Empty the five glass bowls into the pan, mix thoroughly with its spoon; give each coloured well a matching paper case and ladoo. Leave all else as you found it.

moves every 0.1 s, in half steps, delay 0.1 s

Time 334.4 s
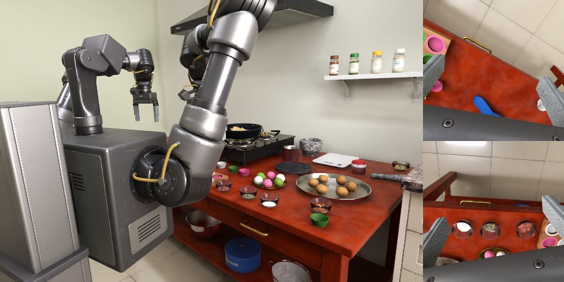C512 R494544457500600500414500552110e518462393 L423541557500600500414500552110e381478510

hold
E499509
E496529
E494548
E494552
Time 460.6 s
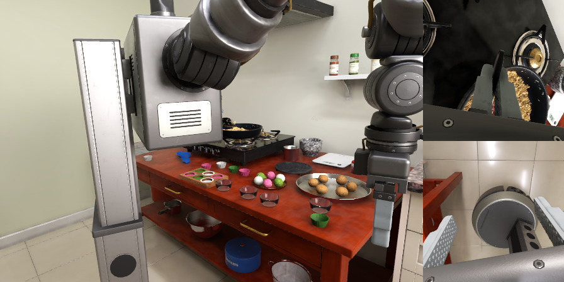C512 R566560345500600501443501418092e547450301 L515546663552579533585453479005e443488589

hold
hold
hold
hold
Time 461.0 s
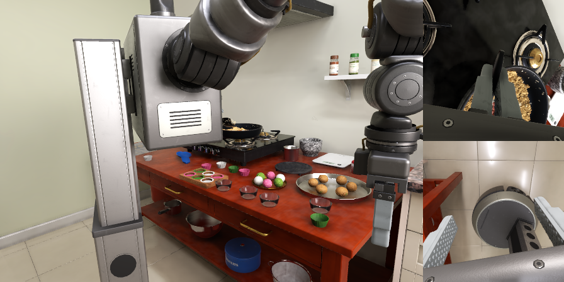C512 R566560345500600501443501418092e547450301 L515546663552579533585453479005e443488589

hold
hold
hold
hold
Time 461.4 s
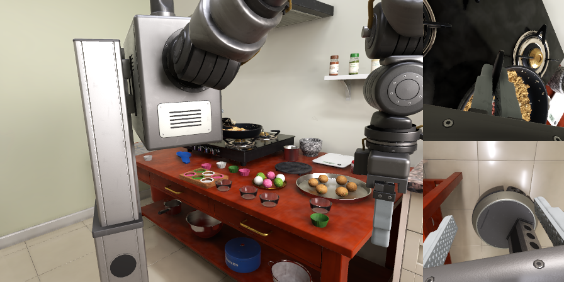C512 R566560345500600501443501418092e547450301 L515546663552579533585453479005e443488589

hold
hold
hold
hold
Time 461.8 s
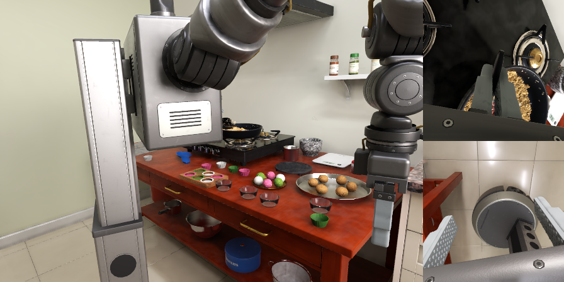C512 R566560345500600501443501418092e547450301 L515546663552579533585453479005e443488589

L504492499504502499500
L510480496511504500500
L517464492523506501500
L526450490530508500500
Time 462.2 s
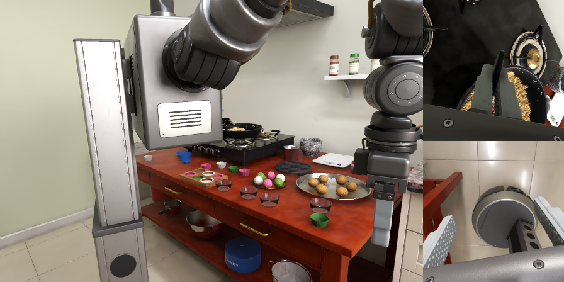C512 R566560345500600501443501418092e547450301 L517543662552576538585455473005e440488589

L532444487534510501500
L533440485537512501500
L533442483538512500500
L532444481538510500500
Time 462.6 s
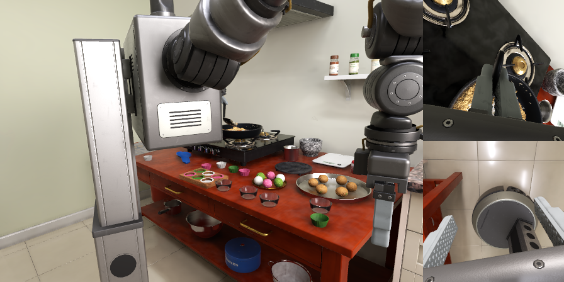C512 R566560345500600501443501418092e547450301 L523531659555564553583465455005e433488588

L532446478538510500500
L531450474537510501500
L529454470537512501500
L529456467537512501500
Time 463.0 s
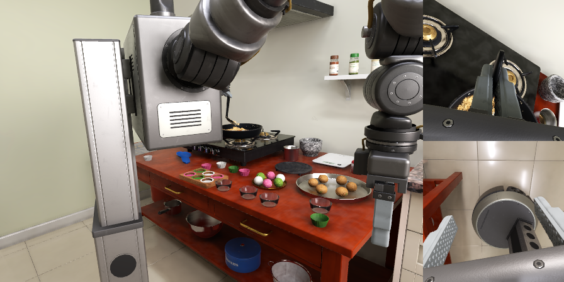C512 R566560345500600501443501418092e547450301 L530520654559549564579481442005e430488587

L528460466538510500500
L528464463538510500500
L527468458537512501500
L525472457537512501500
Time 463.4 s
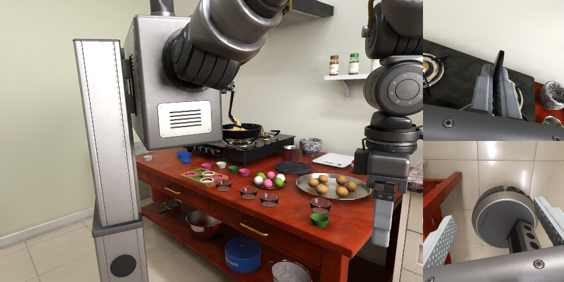C512 R566560345500600501443501418092e547450301 L536512646564530570574499433005e427488586

L525476457538510500500
L524478455540512501500
L523482451540512501500
L520486454535510500500
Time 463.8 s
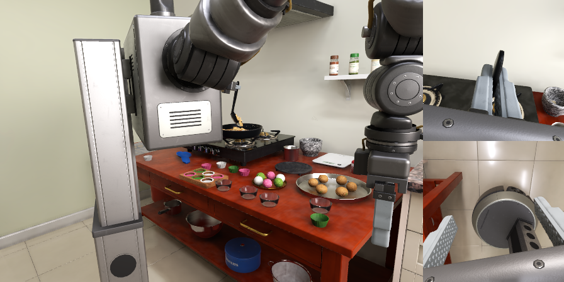C512 R566560345500600501443501418092e547450301 L541508637570511571568520429005e426490586

L518508461530508500500
L514528474521506499500
L506542486513504499500
L500544497
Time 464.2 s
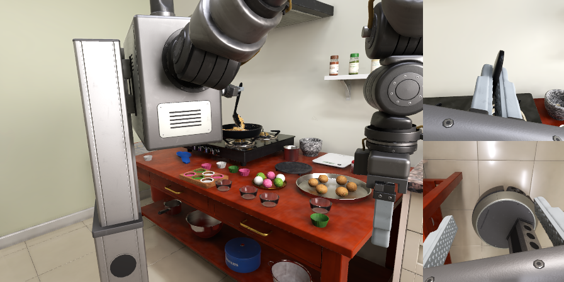C512 R566560345500600501443501418092e547450301 L544512631573500568565531431005e430493587

L500540500
L500532500
L500518500
hold
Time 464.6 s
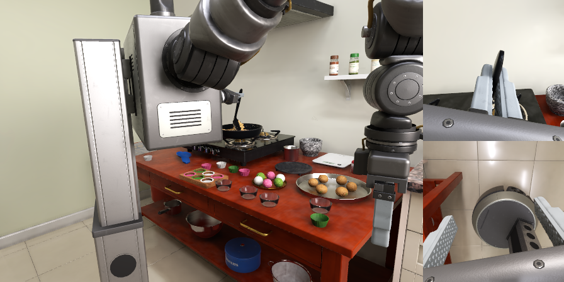C512 R566560345500600501443501418092e547450301 L543519631573499568565531431005e432495587

hold
hold
hold
hold
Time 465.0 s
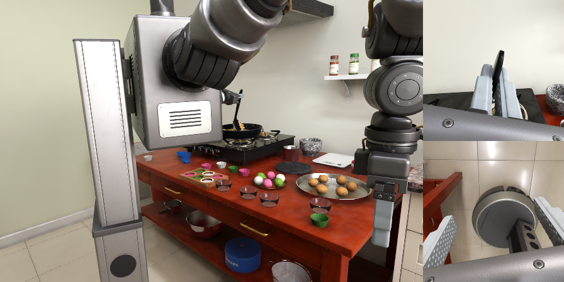C512 R566560345500600501443501418092e547450301 L543519631573500568565531431005e432495587

hold
L525504504501500501500e524498505
L554504507
L582500511501498501500
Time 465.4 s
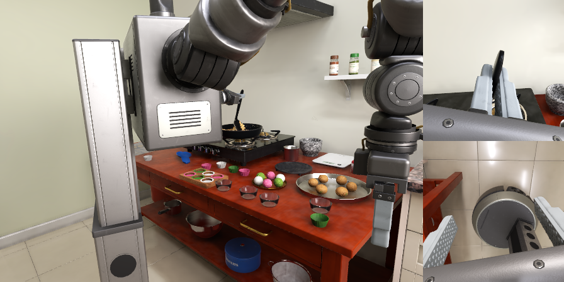C512 R565560345500600501443501418092e547450301 L548519631573500568565532431005e438495588

L587500517
L561496533
L522494553
L475496564
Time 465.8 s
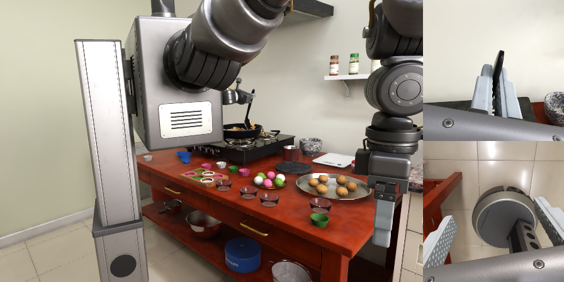C512 R566560345500600501443501418092e547450301 L562519638573500569565532431005e449497589

L443498565
L423500553
L417498537
L412498517
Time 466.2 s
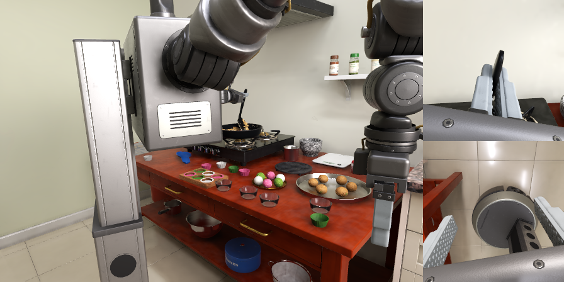C512 R566560345500600501443501418092e547450301 L547519649573500569565531431005e439495589

L411500499
L416500478
L423500459
L443500439
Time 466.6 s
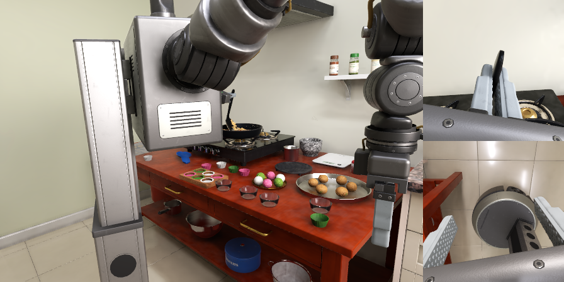C512 R565560345500600501443501418092e547450301 L530519645573500569565532431005e423492585

L463500422
L486500412
L506500410
L525500413
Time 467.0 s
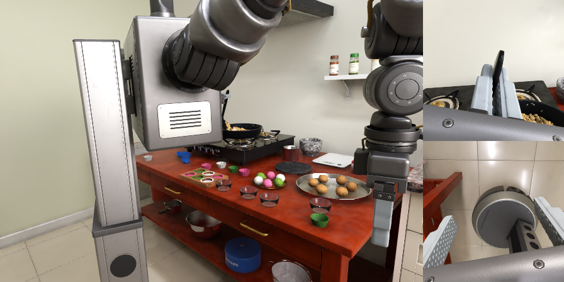C512 R565560345500600501443501418092e547450302 L525519628572500569565532431005e417490583

L539500425
L553502472
L561504525
L566504559
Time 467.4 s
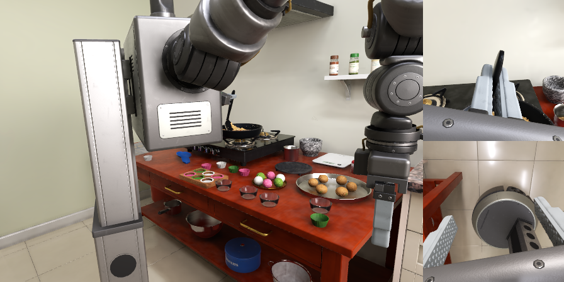C512 R566560345500600501443501418092e547450301 L535519622573500569565532431005e427494586

L567502571e552502512
L571500573
L571498570
L564500566
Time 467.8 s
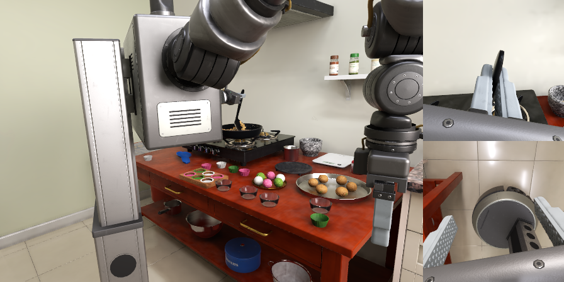C512 R566560345500600501443501418092e547450301 L550520636573500569565532431005e439495589

L549496564
L498496557
L446496548
L413498533
